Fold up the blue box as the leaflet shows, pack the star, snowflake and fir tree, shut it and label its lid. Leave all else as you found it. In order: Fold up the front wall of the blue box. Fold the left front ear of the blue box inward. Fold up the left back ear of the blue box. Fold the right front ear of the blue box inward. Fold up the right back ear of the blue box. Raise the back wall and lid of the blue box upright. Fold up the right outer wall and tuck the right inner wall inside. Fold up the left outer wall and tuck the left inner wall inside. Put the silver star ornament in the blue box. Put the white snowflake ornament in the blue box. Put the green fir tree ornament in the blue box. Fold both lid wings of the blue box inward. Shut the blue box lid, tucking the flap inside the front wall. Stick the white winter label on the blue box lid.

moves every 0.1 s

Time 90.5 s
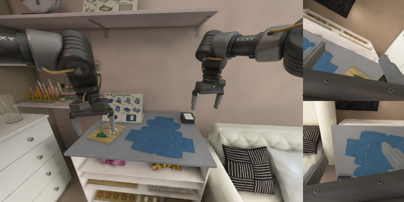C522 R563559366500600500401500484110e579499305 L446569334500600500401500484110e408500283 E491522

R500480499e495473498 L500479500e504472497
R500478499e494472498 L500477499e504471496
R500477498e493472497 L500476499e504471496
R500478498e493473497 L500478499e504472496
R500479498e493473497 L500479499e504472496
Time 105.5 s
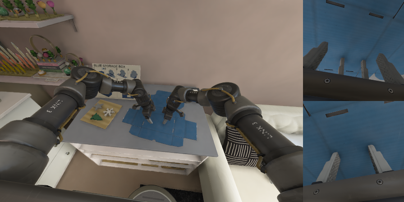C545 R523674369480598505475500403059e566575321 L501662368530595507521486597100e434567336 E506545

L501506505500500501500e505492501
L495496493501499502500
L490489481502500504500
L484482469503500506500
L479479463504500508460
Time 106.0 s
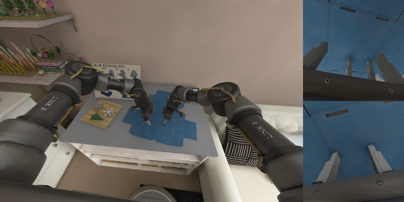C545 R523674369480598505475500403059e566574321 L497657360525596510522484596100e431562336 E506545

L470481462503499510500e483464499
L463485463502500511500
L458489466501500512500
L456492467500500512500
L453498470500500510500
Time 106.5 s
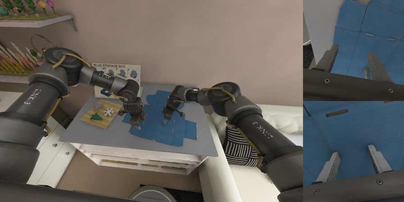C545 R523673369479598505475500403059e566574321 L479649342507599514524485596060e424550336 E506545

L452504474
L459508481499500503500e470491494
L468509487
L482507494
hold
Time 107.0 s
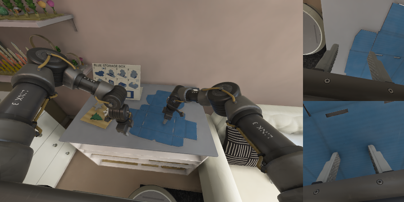C545 R524673369480598505475500403059e567574321 L463651334504599514525486596060e412550333 E506545

hold
hold
L514510504499500500540
L528519506498500500500
L543527508497501501500
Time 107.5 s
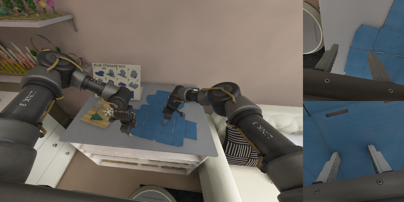C545 R524673369480598505475500403059e567574321 L470655335503599512525488596068e417552335 E506545

L550530510497501501500
L554532510497501501500e555516504
L552532509497500501500
L543528508
L532524506498500500500
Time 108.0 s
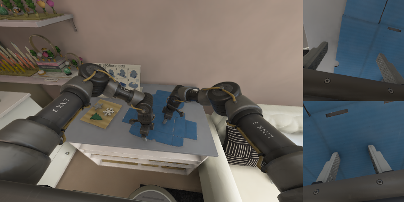C545 R523673369479598505475500403059e566574321 L493668339501600507526492596100e442564336 E506545

L518521505
L508520504
L502514506
L502507509
L503506513
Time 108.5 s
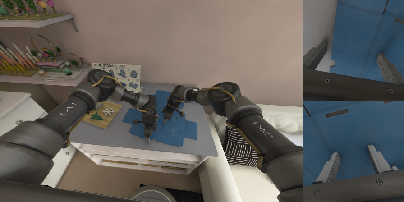C545 R524673369480598506475500403059e567574321 L496674340501600505527495596101e447570335 E506545

R499513499499500500500 L503506515
L503506512
L502505510
L501500509
L501495509
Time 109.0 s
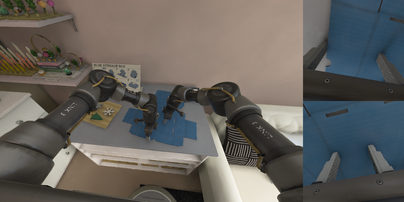C545 R523673369480598506475500403059e566574321 L497673342501600504527496596102e448570335 E506545

L502488510
L503483512
L504480515e498472502
L505481516
L506482518
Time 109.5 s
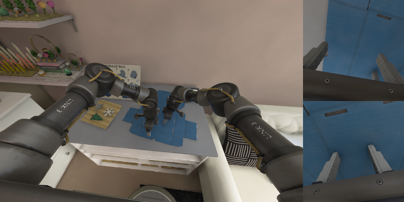C545 R523674369480598505474500403059e566575320 L498665346502600506526494596100e448564335 E506545

L503487512
L499491500502500499500
L494497485505500498500
L493504478507500498500
L493508481509500498500
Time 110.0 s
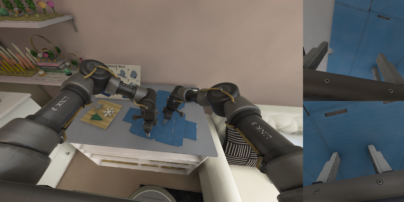C545 R523674369480598506474500403059e566575321 L496662342504599514526486595100e444561336 E506545

L495516488511500497500
L496520493513500496500
L497521496512500497500
L498516499510500497500
L501509507e501498500
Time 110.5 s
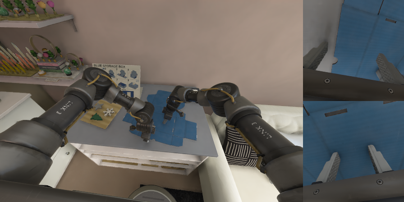C545 R523674369480598506474500403059e566575320 L495669338509594532525467591100e443568335 E506545

L502502515e498491501
L501492518500500497500e487481504
L499484516498500494500
L500479518496500492500
L503480522493501491500
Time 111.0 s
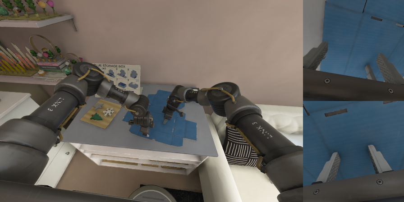C545 R524673369480598506474500403059e566574321 L495662346516594530522467592100e437563336 E506545

L505485527492501491500
L507490530491501491500
L508496531490501492500
L508500533490502493500e495496500
L509505532491502496500e507497500
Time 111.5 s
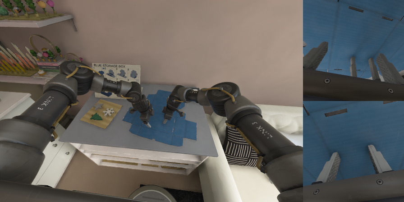C545 R523673369480598506474500403059e566574321 L498658358528595516521478595100e428562336 E506545

L509510531492502498500
L509515527493501499500
L507517523495501500500
L504513515
L501505506
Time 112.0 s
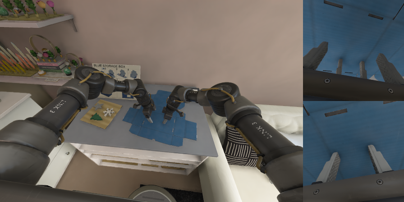C546 R523674369480598505474500403059e566575320 L501663370530595506523487597100e437567336 E506545

L495497492501500502500
L489489480503499504500
L483482469504499506500
Re502501500 L478478464504499508460e480463500
L471480462503500510500e484461499
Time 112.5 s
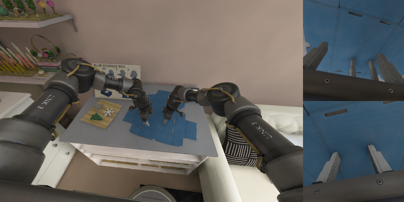C545 R524674369480598505474500403059e566575321 L494655357522597511523484596094e430559336 E506545

L463485463502500511500
L457489465501501512500
L455491468500501511500
L453497471500500509500
L453504475499500506500
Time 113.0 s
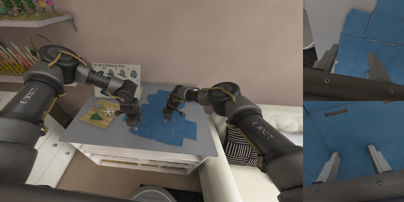C545 R523673369480598506474500403059e566574321 L474649341506599514526485595060e421548335 E506545

L458508481499500504500e470491494
L468509487e476493495
L482507494
hold
hold
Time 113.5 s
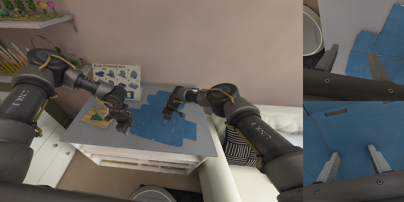C545 R523674369480598506474500403059e566575320 L463653336504599513526486595060e412550333 E506545

hold
hold
L513509503499500500540
L527517505498500500500
L542525507497501501500
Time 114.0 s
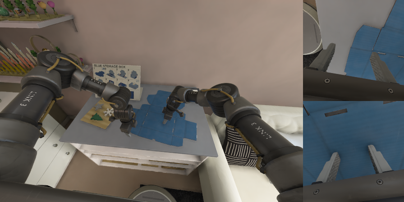C545 R524674369480598505474500403059e566575320 L469656337503599512526488596080e417553334 E506545

L550528509497501501500
L553531509497501501500e555516504
L551530509498501500500
L544527508498501500500
L535523506
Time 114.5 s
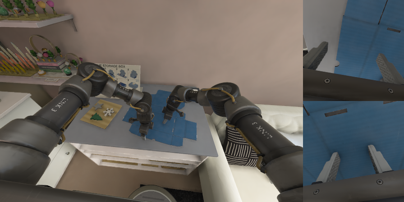C546 R523674369480598506474500403059e566575320 L492669340502600507528493596100e441563336 E506545

L520521505499500500500
L509520504
L503514506
L502507509
L503504512
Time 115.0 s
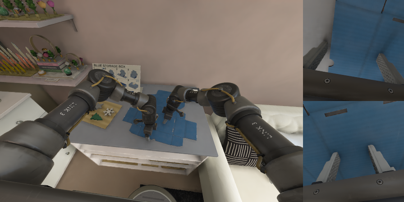C545 R524674369480598506474500403059e566575321 L496674342502600506528494596101e447569335 E506545

L503504512
L502504509
L502503508
L501499508
L502494509
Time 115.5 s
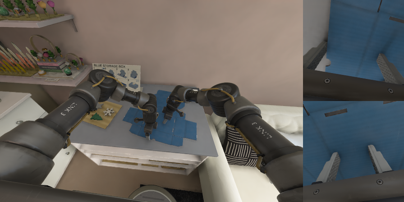C545 R524674369480598506474500403059e566575321 L497674343502600505529495596102e448569335 E506545

L502487510
L504483511
L505481514e499473502
L506481517
L507482519
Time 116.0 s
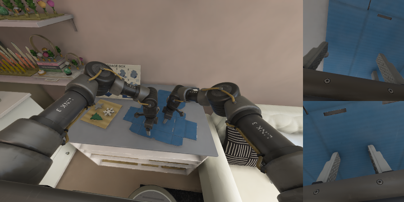C545 R524673369480598506474500403058e566575321 L498665347502600506529494596100e448562335 E506545

L504486514
L499492499502500499500
L494497485505500499500
L491504479507500498500
L492508482509500497500
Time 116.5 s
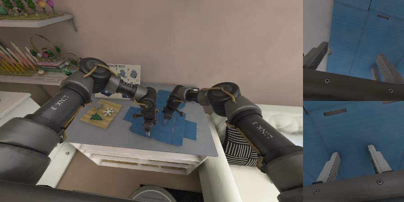C545 R523673369480598506474500403058e566574321 L496661344504599514528486595100e445559336 E506545

L494515488511500497500
L496520493513500496500
L498521496512500496500
L499517499510500497500
L501509507
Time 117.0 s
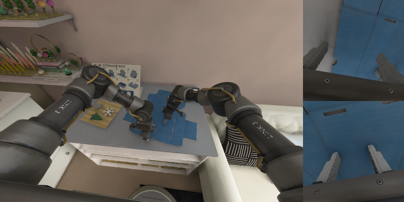C545 R523673369480598506474500403058e566574321 L495668340509594532527467590100e443566335 E506545

L502502514502500499500
L501492517499500497500e487481503
L499484516498500494500e476476504
L500479518496500492500e470475503
L503481522494500491500e470479501
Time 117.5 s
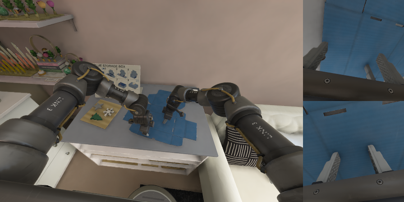C545 R523674369480598506474500403058e566575321 L495662347517594530524467591100e436562336 E506545

L506484528492501491500
L508489530490502491500
L509495531490502492500
L509500532490501493500
L509506532491501496500
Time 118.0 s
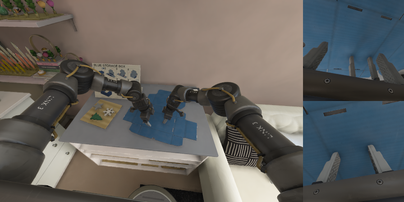C546 R524673369480598506474500403058e566574320 L499657362530594514522479595100e428561336 E506545

L509511530492502498500
L510515527493502499500
L508516523495501500500
L505512514
L501505505500500501500
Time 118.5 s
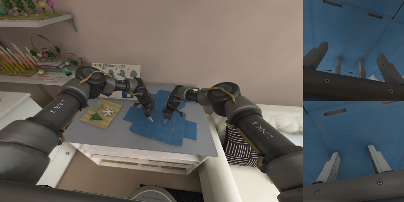C546 R523673369480598506474500403058e566574320 L502662371530595505525487596100e438567336 E506545

L494497492501500502500e492483502
L488489481503500504500e483472502
L482482470504499506500
L478479464504499508460
L470481463503500510500
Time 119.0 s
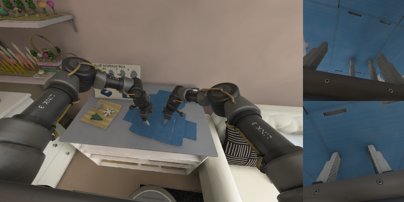C545 R523674369480598506474500403058e566575321 L495655359522597511525484595100e431558336 E506545

L463484464502501511500
L457488466501500511500e483469497
L454491468501500511500e483471496
L452497472500500509500e479479495
L452504476500500507500e471487494
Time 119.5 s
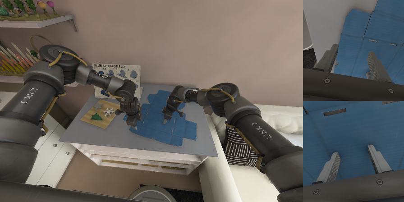C545 R523674369480598506474500403058e566575321 L476650344507599513528485595060e421548335 E506545

L458508483e470492494
L467509488
L482507494
hold
hold
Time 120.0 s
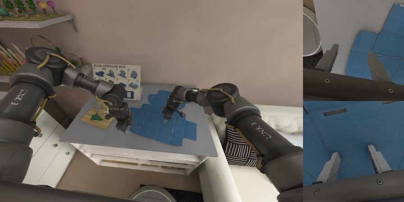C545 R524674369480598506474500403058e566575320 L463652338504599514528486595060e411549333 E506545

L501502502
hold
R499514497 L508505503500501500540
R499516497 L522509505
R499517497 L538514507
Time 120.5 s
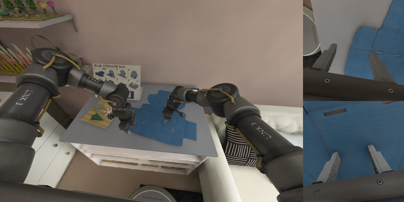C545 R524674369480598506474500403058e566575321 L468654339504599514529486595074e415550334 E506545

L550518509499501500500
L555522510e554509505
L555526509
L547529507500501500500
L536531504
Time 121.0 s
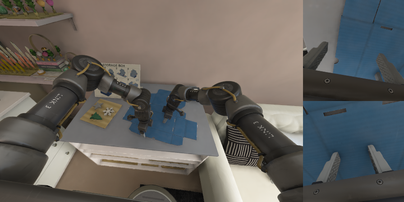C545 R523672369480598506474500403058e566574321 L491662342504599513530487594100e439557336 E506545

L521532502
L510528503
L504519505
L503511507
L502505509
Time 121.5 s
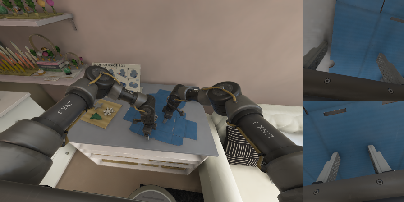C545 R523672369480598506474500403058e567574321 L496671343504599513531486594100e446566335 E506545

L503503510
L502503509
hold
L501500506
L501495506
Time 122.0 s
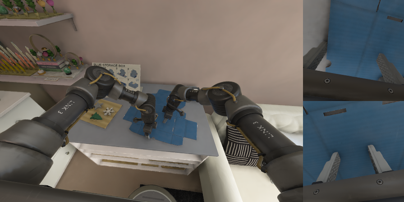C545 R524672369480598506474500403058e567574321 L497671344504599512531487594102e446566336 E506545

L501489509
L501484511500500498500e493476502
L501481515500500497500
L502481519500500496500
L503483521500500495500
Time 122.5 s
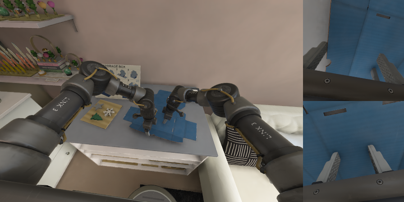C545 R524674370480598506474500403058e566575321 L497664348507599510530488594103e444562336 E506545

L504485524500500494500
L504488526500499494500
L503491527500499493500
L503495522500500494500
L502498514
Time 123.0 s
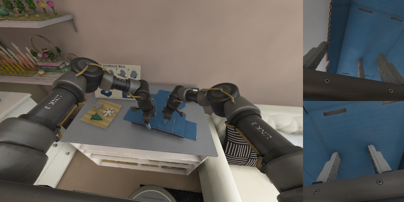C545 R523674369480598506474500403058e566575321 L499658356517598508529487595101e438559337 E506545

hold
hold
L499501511501500496500
L500500519502500492500
L502502526501500490500
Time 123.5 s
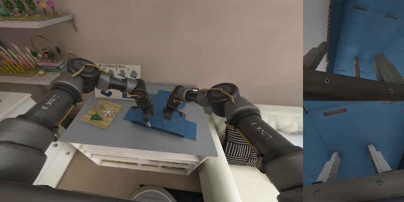C545 R523674370479598506474500403058e566575321 L499657359522597509528485595101e434560337 E506545

L505505529500500491500
L507510529498500494500
L508513528497500497500e513504500
L509516526497501499500e520505499
L508517522498501500500e520505498
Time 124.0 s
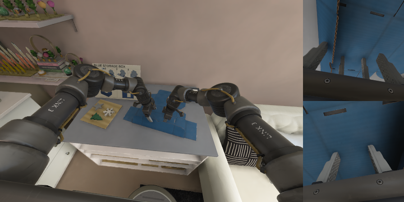C545 R523674369480598506474500403058e566575321 L502661371530595504528487595101e437565336 E506545

L505513515
L502506507
L496498495502499501500
L489491485504499503500
L481484472505499506500
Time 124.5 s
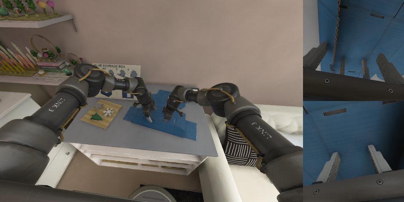C545 R523674369480598506474500403058e566575321 L501661369528596505528487595100e437564336 E506545

L475479465505500508460
L468480464504500510500e475460499
L461484466503500511500
L456489468502500511500
L453491470501501511500
